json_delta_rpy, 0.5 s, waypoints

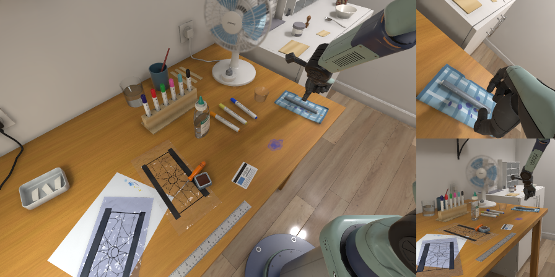R 42 -545 75, 0 -1 -100, -63 -78 0, 19, tips 17 23 106, 17 70 108, 7 44 74, -10 40 66, -22 40 59. Camera 416 82 619, 1 -61 -79, -100 0 -1

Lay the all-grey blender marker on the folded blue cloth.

{"arm": {"position": {"x": 4.8, "y": 39.4, "z": 56.0}, "rotation": {"roll": 0.2, "pitch": 0.0, "yaw": 0.0}, "thumb": {"thumb_x": -0.1, "thumb_y": 0.0, "thumb_z": 0.0}, "index": {"index_x": 0.2, "index_y": 0.6, "index_z": 0.1}, "middle": {"middle_x": 0.0, "middle_y": 0.0, "middle_z": 0.1}, "ring": {"ring_x": 0.0, "ring_y": 0.1, "ring_z": -0.5}, "little": {"little_x": 0.1, "little_y": 0.0, "little_z": 0.2}}}
